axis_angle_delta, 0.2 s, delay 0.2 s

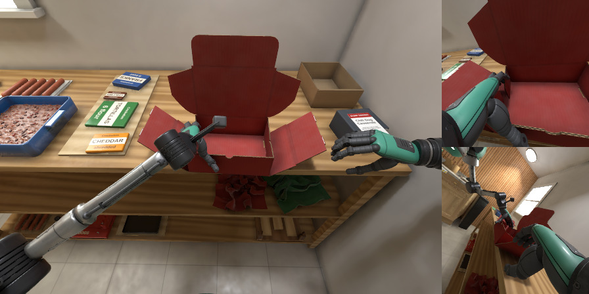R 438 -294 949, 15 63 -76, 16 75 64, 53, tips 15 13 125, 21 81 125, 4 81 125, -12 82 122, -27 84 110. L 515 63 903, 25 -38 -89, -90 -43 -7, 96, tips 15 36 106, 22 -130 106, 3 -130 108, -12 -131 105, -31 -125 84. Base. Head 3 43. Camera 116 3 1344, 68 3 -73, 5 -100 0

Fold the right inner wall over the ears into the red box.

right position: 1.4 3.4 -7.9; rotation: 0.92 -0.22 -0.33 16.2; gripper: 5.4; thumb: 0.0 0.0 0.0; index: 0.0 0.1 0.0; middle: 0.0 0.0 0.1; ring: 0.0 0.0 0.0; little: 0.0 0.0 0.0
left position: 0.0 0.0 -0.3; rotation: -0.56 0.82 0.13 0.5; thumb: 0.0 -0.1 0.0; index: -0.5 0.1 0.1; middle: 0.2 0.5 0.3; ring: 0.0 0.0 0.0; little: 0.0 0.0 0.0
base: 0.0 0.0 0.0
